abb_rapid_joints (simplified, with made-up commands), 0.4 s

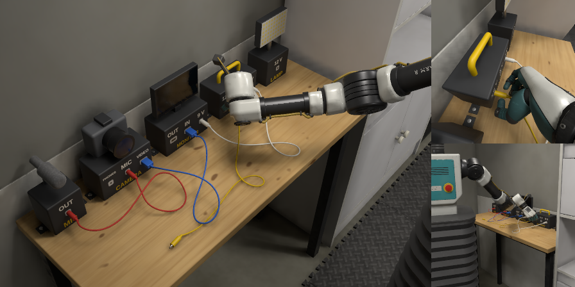R joints 24 39 50 -3 -89 152, 348 -702 45, 27 -41 -87, -94 -32 -14, 12, tips 17 28 107, 17 66 108, 6 43 74, -10 41 63, -22 40 57. Torso joints 450. Base. Camera 881 344 1018, -30 -65 -69, -91 41 1
MoveAbsJ [23.9,38.7,49.7,-2.8,-89.3,151.9], v10, fine, tool0;
g_MoveTo 11.9;
Set_thumb [17.1,27.9,106.6];
Set_index [17.4,66.4,108.0];
Set_middle [6.5,43.2,73.6];
Set_ring [-9.9,41.1,63.4];
Set_little [-21.7,39.8,57.3];
Set_torso [449.9];
Set_base [0.0,0.0,0.0];

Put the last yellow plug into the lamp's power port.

MoveAbsJ [17.4,41.1,68.7,1.4,-102.7,153.3], v200, fine, tool0;
Set_thumb [17.1,28.0,106.6];
Set_index [17.3,66.2,108.0];
Set_middle [6.5,44.0,72.9];
Set_ring [-9.8,40.1,65.4];
Set_little [-21.7,39.7,59.3];
